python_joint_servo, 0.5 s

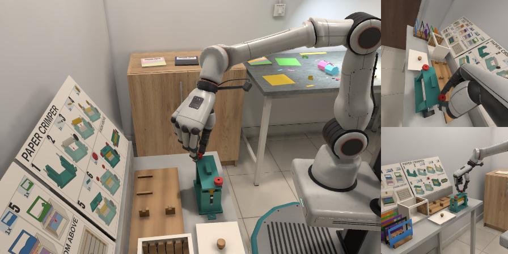R joints -3 1 105 19 68 -92, 556 157 128, 0 1 -100, 48 88 1, 7, tips 19 46 176, 22 85 179, 9 63 92, -14 59 81, -31 59 74. Torso joints 302. Base. Camera 511 891 678, 8 -85 -53, -100 -9 -1
arm.servo_j([-0.061, 0.017, 1.837, 0.329, 1.186, -1.609])
arm.gripper.move(0.007)
arm.move_thumb(0.019, 0.046, 0.176)
arm.move_index(0.022, 0.085, 0.179)
arm.move_middle(0.009, 0.063, 0.092)
arm.move_ring(-0.014, 0.059, 0.081)
arm.move_little(-0.031, 0.059, 0.074)
torso.move(0.302)
base.move(0.000, 0.000, 0.000)

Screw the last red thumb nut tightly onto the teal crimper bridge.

arm.servo_j([-0.138, -0.105, 1.965, 0.231, 0.880, -1.018])
arm.gripper.move(0.000)
arm.move_thumb(0.027, 0.080, 0.163)
arm.move_index(0.029, 0.049, 0.164)
arm.move_middle(0.009, 0.063, 0.089)
arm.move_ring(-0.014, 0.060, 0.080)
arm.move_little(-0.031, 0.059, 0.073)
